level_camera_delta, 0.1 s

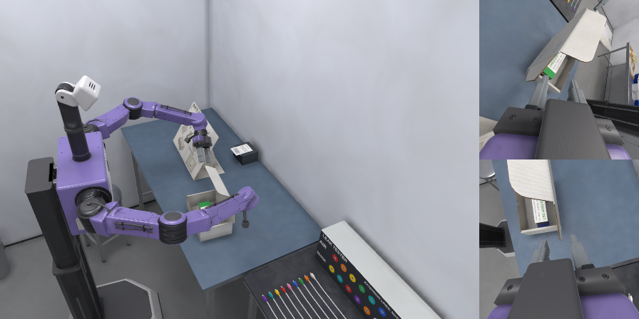R 38 1184 1169, -16 83 53, 93 -5 36, 44. L -124 1178 1506, 20 62 -76, -63 -51 -59, 42. Base. Camera 2222, 3 61 79, 100 -4 0

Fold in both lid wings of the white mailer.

R500500500 L509504513526523478500 B500500500
